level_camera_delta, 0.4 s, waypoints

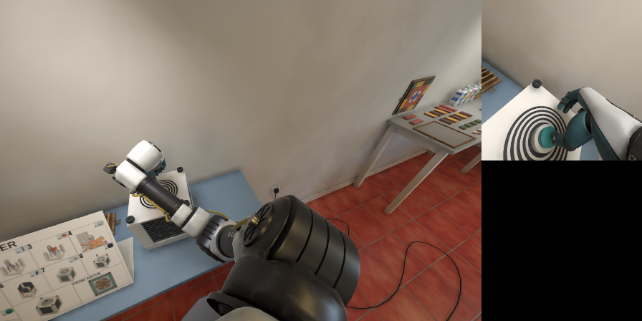R -336 538 491, -2 100 0, -44 -1 90, 44, tips 15 17 124, 24 77 125, 6 77 125, -10 40 66, -21 39 59. Base. Head -64 42. Camera 796, 0 67 74, 100 0 0

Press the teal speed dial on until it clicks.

R502472482502500499532t501481500i500513500m500513500r500500500l500499500 B500500500 E501500
